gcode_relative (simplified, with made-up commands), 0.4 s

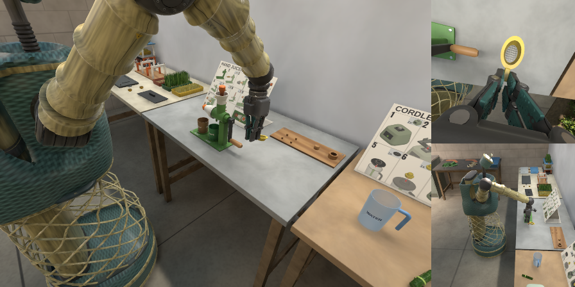R 635 -421 154, -7 -10 -99, 8 -99 10, 9. Base. Camera 116 -908 586, 48 67 -56, 83 -56 3

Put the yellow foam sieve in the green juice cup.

G91 G1 X-76.5 Y53.2 Z-14.4 A-0.1 B-0.1 C1.2 S7.3
